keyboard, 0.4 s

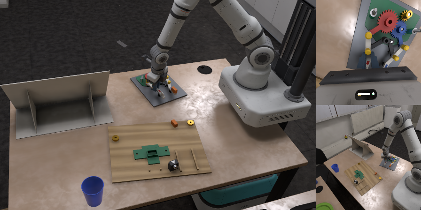R 57 1027 1253, -1 99 14, 58 -11 80, 13. Base. Camera 1076, 4 67 74, 100 -6 0

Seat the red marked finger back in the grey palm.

> r2 k1 l1 x13
